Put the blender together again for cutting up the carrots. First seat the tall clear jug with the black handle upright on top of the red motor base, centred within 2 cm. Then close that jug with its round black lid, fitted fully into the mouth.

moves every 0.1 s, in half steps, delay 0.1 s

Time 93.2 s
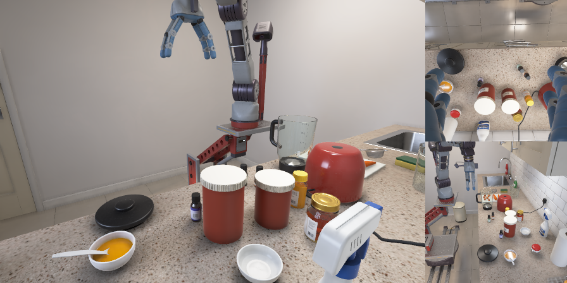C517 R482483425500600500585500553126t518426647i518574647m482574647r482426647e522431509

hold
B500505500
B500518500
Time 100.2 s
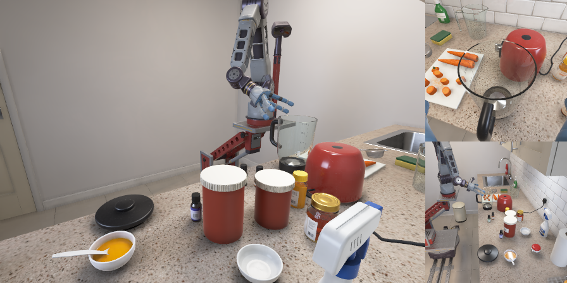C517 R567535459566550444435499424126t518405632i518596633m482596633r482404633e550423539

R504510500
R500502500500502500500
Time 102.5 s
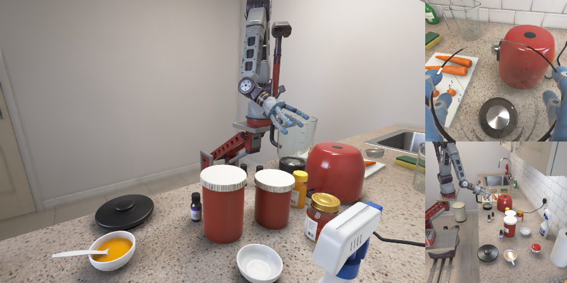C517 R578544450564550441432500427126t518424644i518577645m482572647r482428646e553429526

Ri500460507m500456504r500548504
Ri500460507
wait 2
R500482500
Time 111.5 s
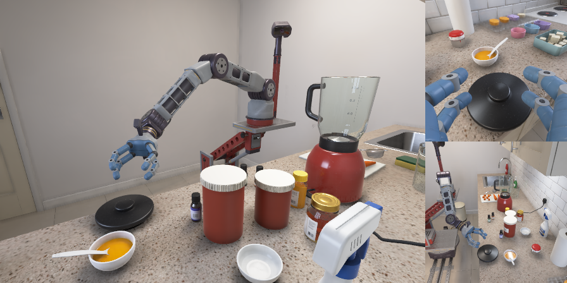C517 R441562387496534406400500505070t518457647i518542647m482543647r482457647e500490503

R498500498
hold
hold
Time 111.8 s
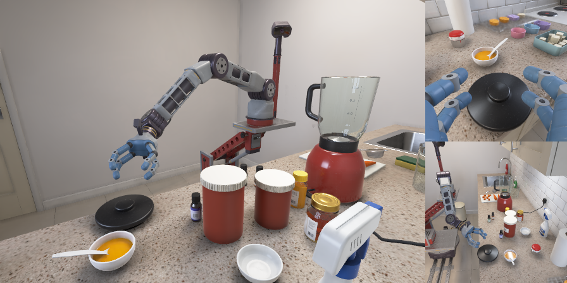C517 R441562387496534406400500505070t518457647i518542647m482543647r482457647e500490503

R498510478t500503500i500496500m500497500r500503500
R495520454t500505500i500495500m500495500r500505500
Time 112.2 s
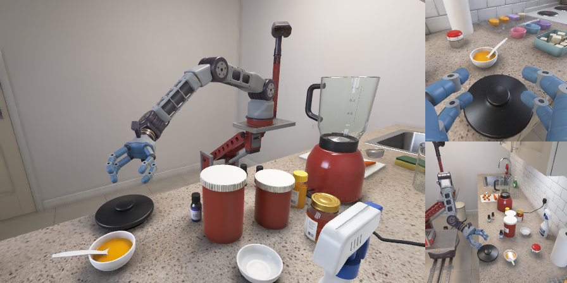C517 R440564383496535406400500505064t518460647i518540647m482541647r482460647e500496501

R495550466t500501500i500499500m500499500r500501500
R498546482
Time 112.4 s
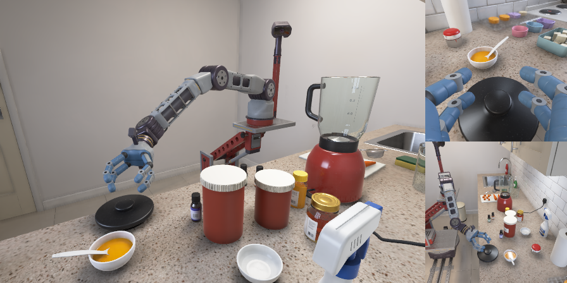C517 R440568377496535406400500504058t518463647i518537646m482537646r482463647e500505498

R499536494m500502500r500498500
R500526498
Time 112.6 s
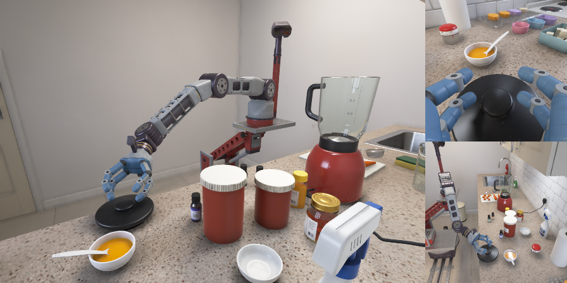C517 R440573375496535406400500505057t518463647i518536646m482537646r482463647e500512497

R498514500
hold
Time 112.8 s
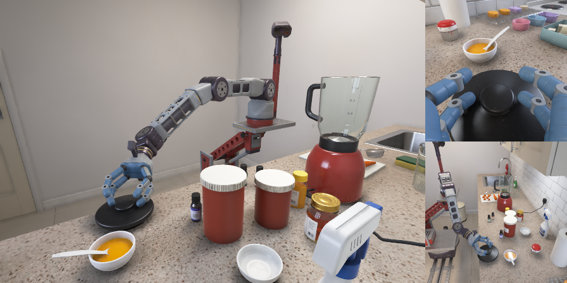C517 R440576375496535406400500505059t518463647i518537647m482538646r482463647e500515497

R500500500
Rt500502500i500498500m500499500r500502500
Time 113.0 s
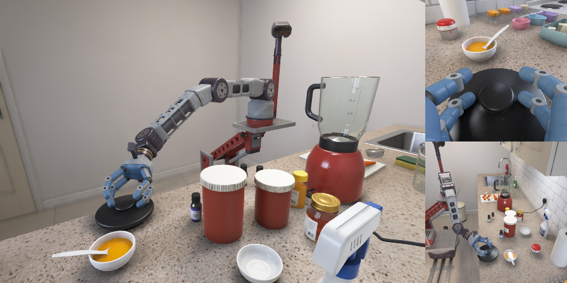C517 R440577375496535406400500505059t518463647i518537647m482538646r482463647e500516497

Rt500505500i500495500m500495500r500505500
Rt500509500i500491500m500492500r500508500
Rt500505500i500495500m500490500r500505500
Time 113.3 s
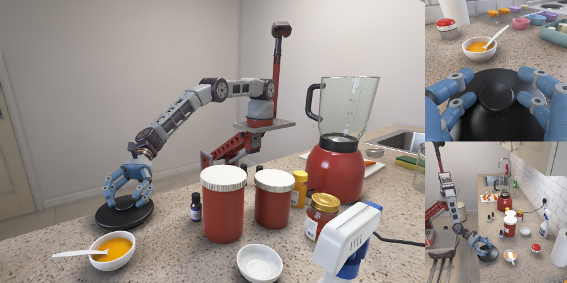C517 R440577375496535406400500505052t518466647i518534647m482535646r482466647e500515497

Rt500505500i500495500m500495500r500505500
Rt500503499i500496499r500504499
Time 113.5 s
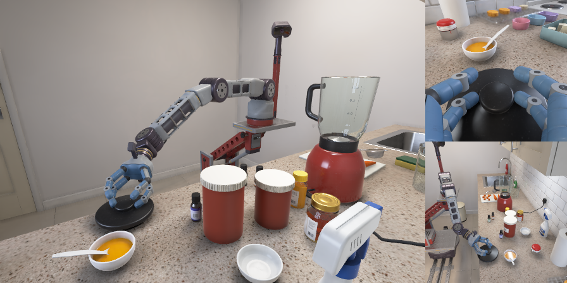C517 R440577375496535406400500505044t518470647i518530647m482531647r482468647e500515497

Rt500509498i500487497m500488497r500514497
Rt500514495i500479493m500478493r500524493
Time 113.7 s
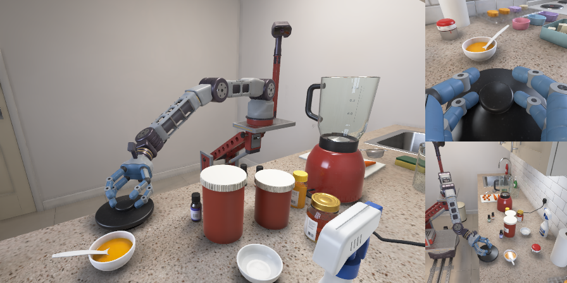C517 R440577375496535406400500505039t518473646i518527646m482531647r482468647e500515497

Rt500514495i500481493m500476492r500525492
Rt500494502i500509503m500496500r500504500
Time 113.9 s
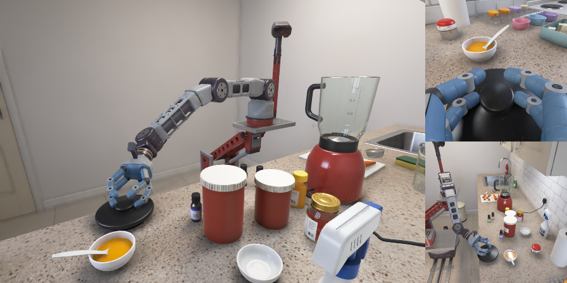C517 R440577375496535406400500505015t518483643i518514642m482530646r482470646e500515497

Rm500495501r500505501
Rm500494501
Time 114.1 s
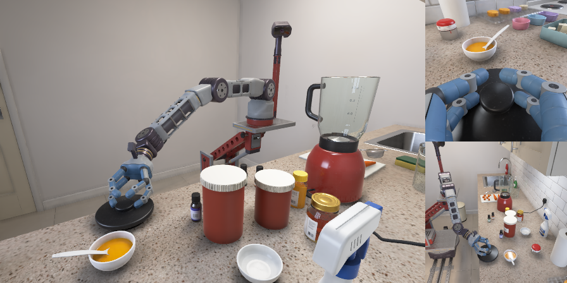C517 R440577375496535406400500505021t518480645i518517644m482531647r482469647e500515497

Rm500492499r500508499
Rm500491499r500509499
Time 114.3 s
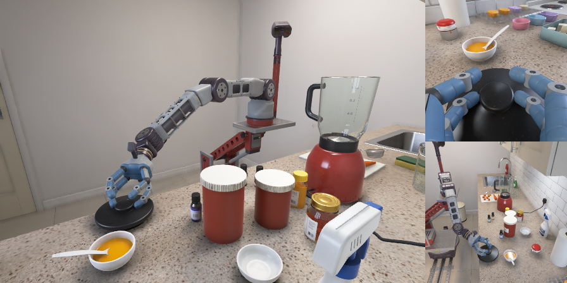C517 R440576375496535406400500505036t518474646i518526646m482531648r482469648e500515497

Rm500490498
R500498500r500510498
R500488500m500489498r500511498
R500474500m500488497r500512497
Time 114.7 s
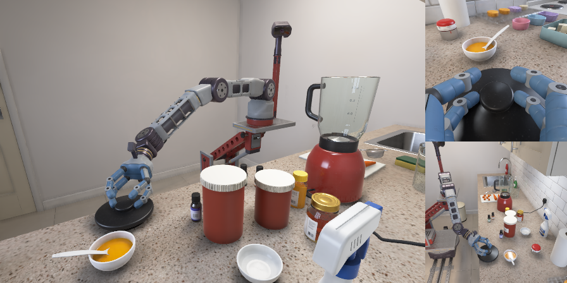C517 R440576375496535406400500505036t518474646i518526646m482531648r482469648e500515497

R500456500m500487497r500513497
R500446500m500486497
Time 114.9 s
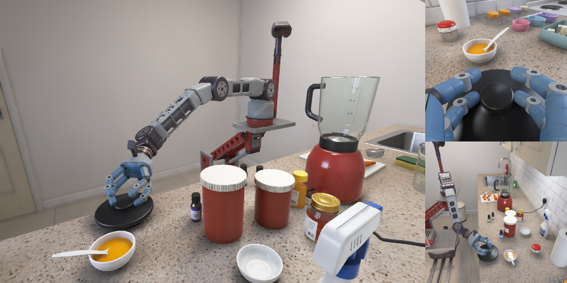C517 R440574375496535406400500505036t518474646i518526646m482531648r482469648e500513497

R500446500r500514496
R500456500m500485496r500515496
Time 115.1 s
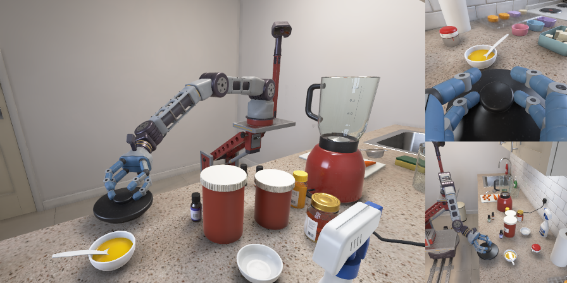C517 R440569375496534406400500505036t518474646i518526646m482531648r482469648e500509498

R500474500m500484496r500515496
Rm500483496r500516496
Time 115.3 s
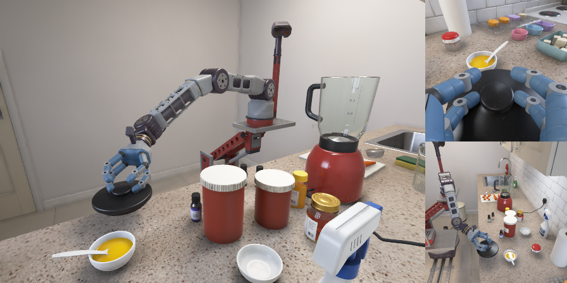C517 R440564375496534406400500505036t518474646i518526646m482531648r482470647e501505498

Rm500482495
Rr500517495
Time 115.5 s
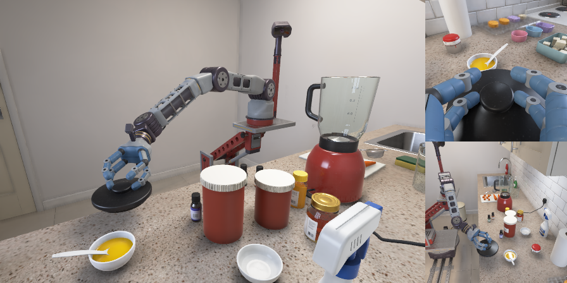C517 R440563375496535406400500505036t518474646i518526646m482531647r482470647e501504498

R502496500m500481494r500518495
R519482508500494500500m500480494r500519495
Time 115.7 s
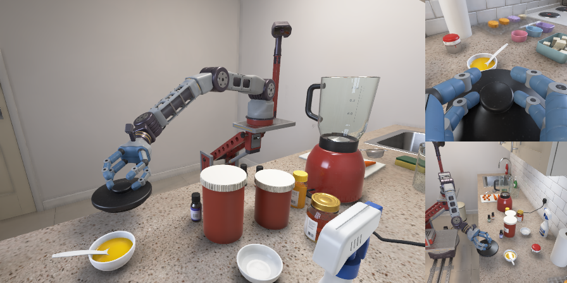C517 R440563375496535406400500505036t518474646i518526646m482531647r482469647e501504498

R540462518502488500500r500520495
R561440530504482500500m500479494
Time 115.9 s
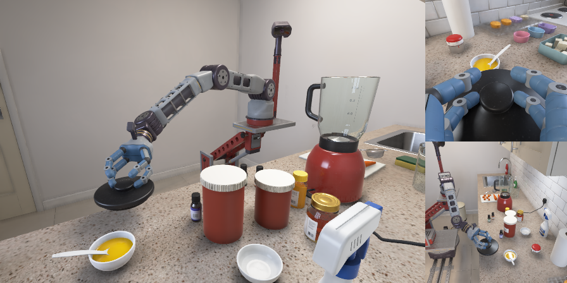C517 R442561376498535406400500502037t518474646i518526646m482530647r482469647e501502498

R580428538504480502500r500521494
R591420543504478502500m500478494r500522494
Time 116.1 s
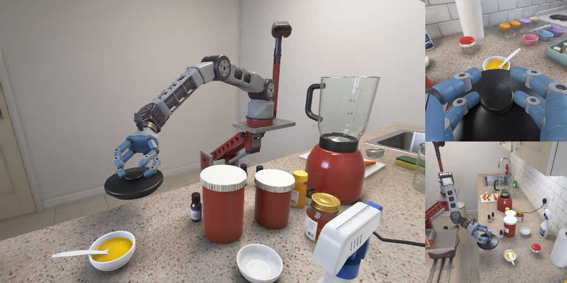C517 R449554379504536407400500496037t518474646i518526646m482530647r482469647e503493500

R595418545504476500500m500477493
R595416547502476500500r500523493
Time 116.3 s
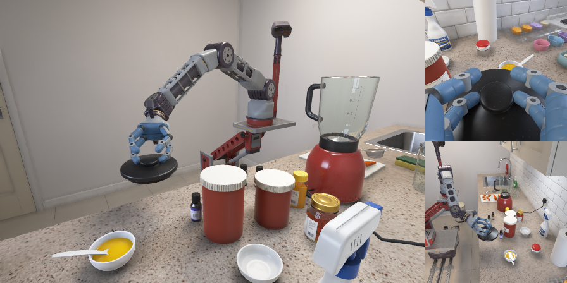C517 R459546384510537408401499489037t518474646i518526646m482530647r482469647e506480503

R597416546502476500500m500476493r500524493
R597416546502478500500m500475493r500525493
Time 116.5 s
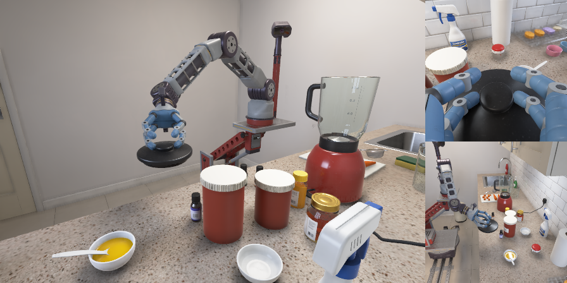C517 R469537389518537409402499481037t518474646i518526646m482530647r482470647e510469506

R595418547500480498500m500475492
R597418548500480498500m500474492r500526492
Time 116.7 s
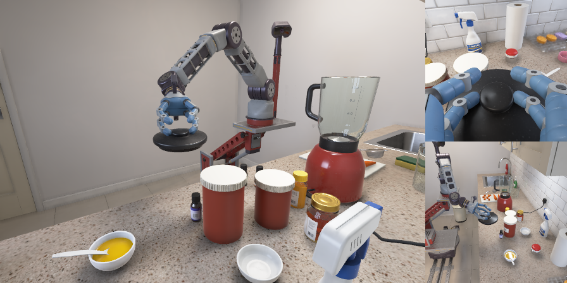C517 R479529394524537410403499474037t518474646i518526646m482530647r482470647e515459510

R597420548500478498500
R597420548500478500500m500473491r500527491
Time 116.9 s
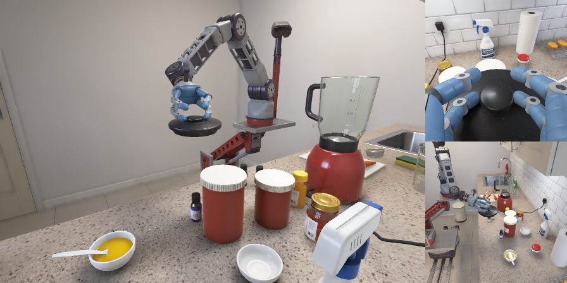C517 R489521399530537412405500468037t518474646i518526646m482530647r482470647e520450515

R597422546498480498500m500472491r500528491
R601422546498480498500
